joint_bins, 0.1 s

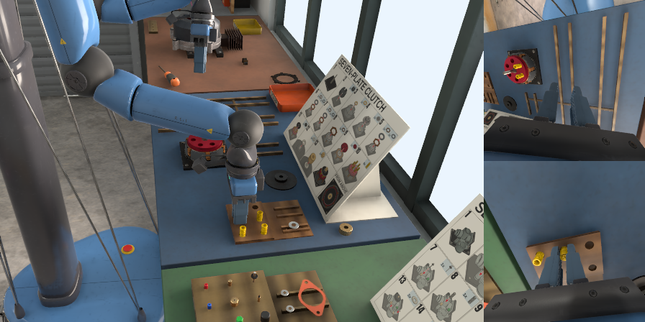R joints 17 1 81 0 -81 -19, 415 -319 27, 0 0 -100, -3 100 0, 12. L joints 7 -10 114 20 -109 -13, 354 176 163, -7 -34 -94, 19 92 -34, 24. Torso joints 832. Base. Camera 295 -1065 697, 13 81 -57, 99 -13 4

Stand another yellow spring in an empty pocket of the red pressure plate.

128 128 130 128 127 128 0 128 128 128 128 128 128 65 128 128 128 128
